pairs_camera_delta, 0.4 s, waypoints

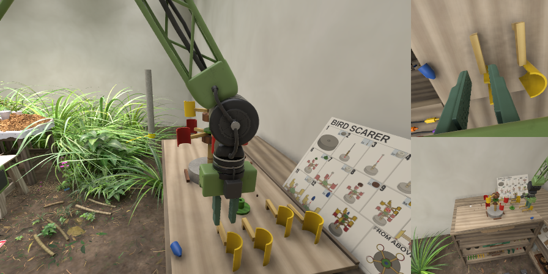R 42 193 472, -3 95 32, 98 -4 21, 26. Base. Camera 413, 3 -95 -32

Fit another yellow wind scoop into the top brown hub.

position x=+1 y=+52 z=+15 rotation rx=-0.4 ry=+0.6 rz=-0.3 | base forward=+0 left=+0 turn_left=+0.0
